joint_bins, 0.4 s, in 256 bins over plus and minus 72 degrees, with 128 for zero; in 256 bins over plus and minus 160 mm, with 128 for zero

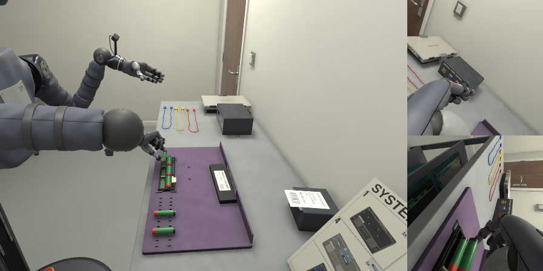R joints 85 3 -116 102 16 -58 39, 503 133 60, 70 -14 -70, 19 98 -2, 40, tips 15 10 124, 14 84 125, 7 45 63, -10 42 56, -22 42 51. L joints 7 42 32 135 56 -80 86, 482 340 327, 60 -69 -41, -73 -68 8, 96, tips 15 12 123, 21 -106 124, 4 -106 125, -13 -107 122, -28 -104 102. Torso joints 738. Camera 459 -713 566, 22 87 -44, 97 -22 4

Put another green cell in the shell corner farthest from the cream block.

127 128 127 125 127 134 126 65 128 128 128 128 128 128 128 128 128 128 128 128 128 128 128 128 128 128 128 128 128 128 255 128 128 128 128 128 128 128 128 128 128 128 128 128 128 128 128
